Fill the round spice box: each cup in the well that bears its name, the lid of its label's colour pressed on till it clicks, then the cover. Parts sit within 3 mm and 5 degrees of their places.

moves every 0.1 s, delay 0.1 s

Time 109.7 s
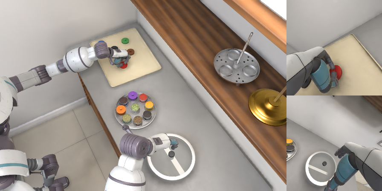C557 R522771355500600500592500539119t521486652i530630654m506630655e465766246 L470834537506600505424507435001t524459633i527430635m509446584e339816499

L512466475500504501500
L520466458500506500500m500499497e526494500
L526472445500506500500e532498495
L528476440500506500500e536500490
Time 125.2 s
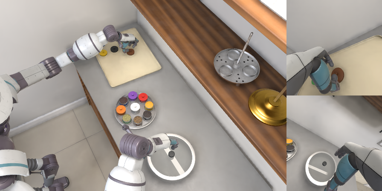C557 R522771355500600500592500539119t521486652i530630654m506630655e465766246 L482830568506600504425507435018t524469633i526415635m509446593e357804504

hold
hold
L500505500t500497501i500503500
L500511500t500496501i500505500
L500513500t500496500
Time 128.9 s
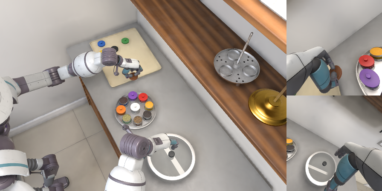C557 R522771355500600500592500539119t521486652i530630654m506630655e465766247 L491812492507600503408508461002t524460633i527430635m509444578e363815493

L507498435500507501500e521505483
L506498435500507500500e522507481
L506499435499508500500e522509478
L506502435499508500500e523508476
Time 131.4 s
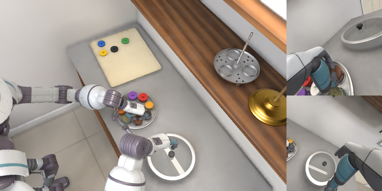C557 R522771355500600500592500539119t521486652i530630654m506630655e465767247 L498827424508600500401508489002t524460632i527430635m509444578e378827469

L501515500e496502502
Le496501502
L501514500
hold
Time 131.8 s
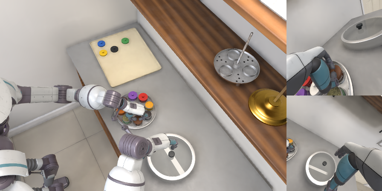C557 R521771355500600500592500539119t521486652i530630654m506630655e465767247 L498827424508600500401508489003t524460631i528430634m509444578e378827470

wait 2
L501509500t500496500i500504499
L501504500t500499500i500501500
L501500500t500501500i500499500
L501495500t500501500
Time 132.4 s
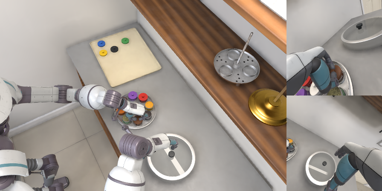C557 R522771355500600500592500539119t521486652i530630654m506630655e465767246 L498827424507600500401507489003t524460631i527430634m509444578e378827470

L500489500t500501500i500498500
L499482501t500502500
L496475507500498500500t500506501i499494500m500500501
L492472518500496500500t500509502i498489500m500501506
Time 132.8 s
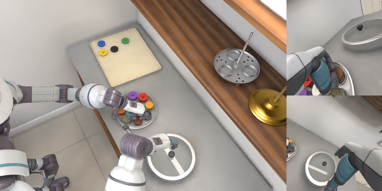C557 R522771355500600500592500539119t521486652i530630654m506630655e465767247 L498823425507600500401507489006t524462632i527428634m509444578e380826470

L485475535500494500500i498488501m500502509
L479482549500493501500t500503501m500502509
L474489558500492501500m500500507
L474492560501491500500t500498500m500500505e467493531
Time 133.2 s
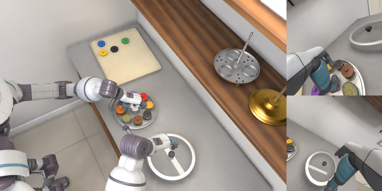C557 R522771355500600500592500539119t521486652i530630654m506630655e465767246 L493814437507600501402507482019t524471633i525416635m509446587e377823476

L473496560501491500500m500500504
L474497560500491501500
L474499560500492501500
L474500560500492501500
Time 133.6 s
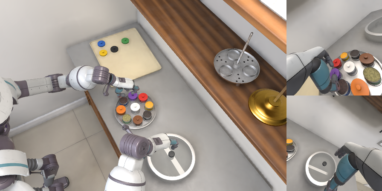C557 R522771355500600500592500539119t521486652i530630654m506630655e465767246 L481811461507600502405507470018t524469633i525415635m509446593e362821487

L473502560500491500500
L474502560500491500500
L474503559501491501500
L474503559501491501500
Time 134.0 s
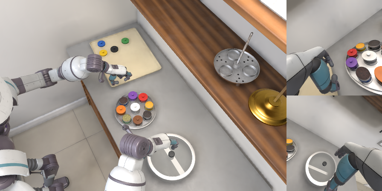C557 R522771355500600500592500539119t521486652i530630654m506630655e465767246 L470811485507600502409507459018t524469633i525415635m509446593e347818495

L473505559501491500500e462488516
L474505560500492500500
L474506560500492500500
L474506560500491500500
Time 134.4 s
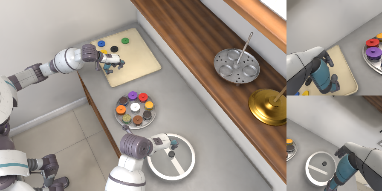C557 R522771355500600500592500539119t521486652i530630654m506630655e465767246 L459813509506600503415507448018t524469633i525415635m509446593e332814501

L474508559501491500500
L474509559501491500500
L474511559501491500500
L474512559501491500500
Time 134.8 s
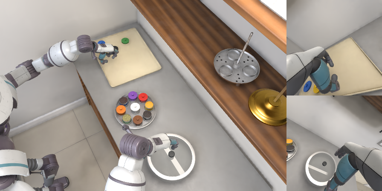C557 R522771355500600500592500539119t521486652i530630654m506630655e465767246 L448816533506600504421507438018t524469633i525415635m509446593e319810504

L474514558501491501500
L475517555500492500500
L480519546501492500500
L485521534501493500500
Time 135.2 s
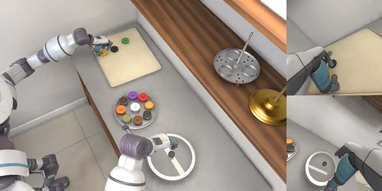C557 R522771355500600500592500539119t521486652i530630654m506630655e465767246 L437821556505600504429506430018t524469633i525415635m509446593e311807505

L492518519501495500500
L497515507
L500509501501499500500
L500506500
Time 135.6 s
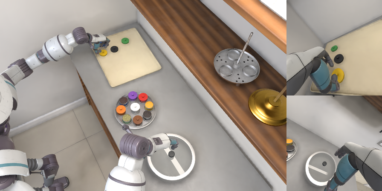C557 R522771355500600500592500539119t521486652i530630654m506630655e465767246 L432829565505600505434507425018t524469633i525415635m509446593e309808504

hold
hold
hold
L500506500t500499500i500502500
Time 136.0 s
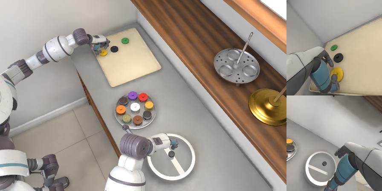C557 R522771355500600500592500539119t521486652i530630654m506630655e465767247 L432830566505600505435507425018t524469633i525415635m509446593e309809503

L499511501t501495500i501505500
L499513501
L500510501t500496500i500505500
L500507500i500505500
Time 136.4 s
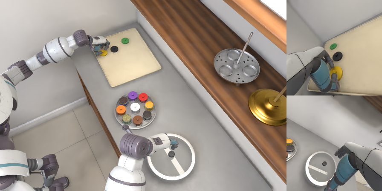C557 R522771355500600500592500539119t521486652i530630654m506630655e465767247 L432834566505600505435507425011t524465633i526420635m509446593e308810503

Lt500499500i501505500
Lt500498500i501505500
Lt500497500i501505500
Lt500497500i500505500
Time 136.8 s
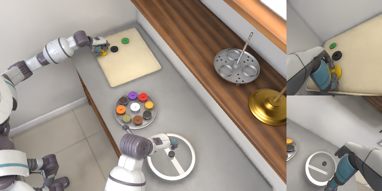C557 R522771355500600500592500539119t521486652i530630654m506630655e465767247 L432835566505600505435507425006t524462633i527426635m509446593e308810502

Lt500496500i500505500
Lt500496500i499500500
Lt500498499i500502499m500500499
Lt501496497i501504497m500500497
Lt501495497i502508496m500501496
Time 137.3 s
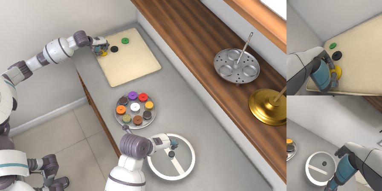C557 R522771355500600500592500539119t521486652i530630654m506630655e465767247 L432835566505600505435507425002t524459634i527428636m509446593e308810502

Lm500500496
Lt500493498i501507497m500500496
Lm500500496
L500496500m500500496
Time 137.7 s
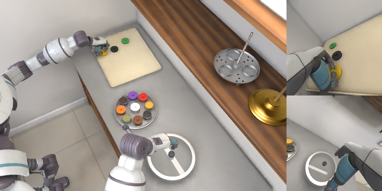C557 R522771355500600500592500539119t521486652i530630654m506630655e465767247 L432835566505600505435507425001t524459633i528430635m509446588e308811502

L500490500m500500496
L503481495500501500500
L509474487500503500500m500500496
L518472474500506501500
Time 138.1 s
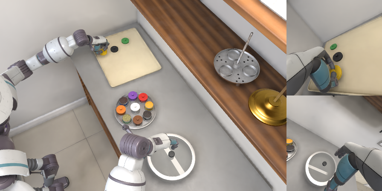C557 R522771355500600500592500539119t521486652i530630654m506630655e465767247 L432831565505600505435507425001t524459633i527430635m509446583e309809503

L527474462500509501500
L533479453500510500500m500499498
L535482449499511500500
L536485448499511500500
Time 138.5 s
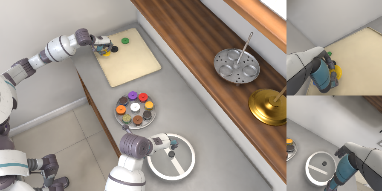C557 R522771355500600500592500539119t521486652i530630654m506630655e465767247 L442821552505600505427507432001t524459633i527430635m509446580e315808505

L536487448499512500500
L536490447500512500500
L537491447500511500500
L537491448499511500500
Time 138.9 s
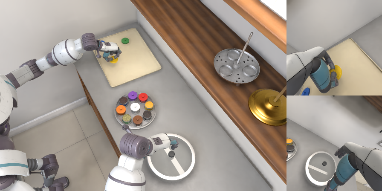C557 R522771355500600500592500539119t521486652i530630654m506630655e465767247 L457816531505600504417507445001t524459633i527430635m509445579e328810504

L537492448499511500500
L536494448499512499500
L536495447499511499500
L536495447499511500500
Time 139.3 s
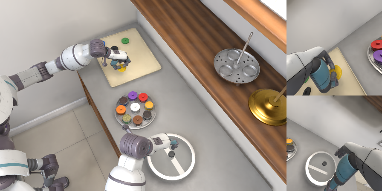C557 R522771355500600500592500539119t521486652i530630654m506630655e465767247 L473813510506600503409507458001t524459633i527430635m509445579e344812501

L537496447500511500500
L537497447500512500500
L537498447500512499500
L537499447499511499500
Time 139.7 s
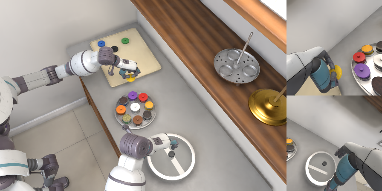C557 R522771355500600500592500539119t521486652i530630654m506630655e465767247 L488811489506600502404506473001t524459633i527430635m509445579e361814495

L537501448499511499500
L537504448500511500500
L536507448500511500500
L532510452500510499500t502494498m500499500
